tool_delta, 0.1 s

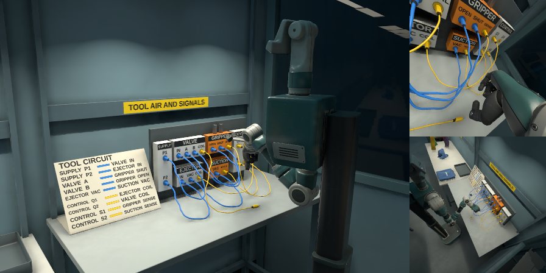R 204 479 1522, 1 100 1, 7 -1 100, 15, tips 17 26 106, 17 68 108, 7 44 74, -10 41 66, -21 39 59. Base. Camera 661, 0 21 98, 100 -1 0

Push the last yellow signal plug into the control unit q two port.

R470480538497483475500t501500500m500500500r500500500l500500500 B500500500
